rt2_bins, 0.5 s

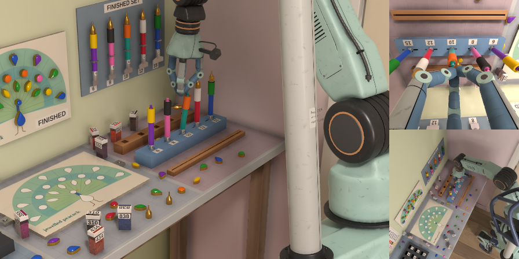R 514 35 153, 2 6 -100, 23 97 6, 0, tips 0 -3 144, 6 6 147, -8 5 147. Camera -739 886 733, 74 -53 -41, -57 -82 2

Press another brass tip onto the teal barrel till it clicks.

0 128 128 142 128 128 128 255 128 128 128 128 128 128 128 128 128
